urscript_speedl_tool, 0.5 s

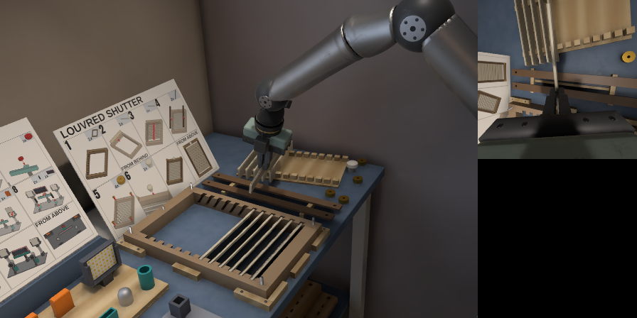R 22 553 1062, -12 94 31, 88 24 -40, 5. Base. Camera 1459, -3 45 89, 100 8 0

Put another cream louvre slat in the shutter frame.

speedl(in_tool([-0.232, -0.002, -0.043, 0.37, -0.07, 0.21]), a=5)
rq_move(255)
set_base([0.000, 0.000, 0.000])
